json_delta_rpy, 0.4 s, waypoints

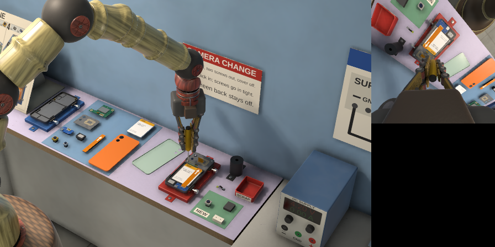R 640 -136 104, 0 0 -100, -75 66 0, 15. Camera -438 -1000 1280, 61 49 -62, 63 -78 0

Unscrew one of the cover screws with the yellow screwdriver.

{"arm": {"position": {"x": 1.1, "y": -0.4, "z": 1.4}, "rotation": {"roll": 0.0, "pitch": 0.1, "yaw": 0.0}, "grip": 0.00}}
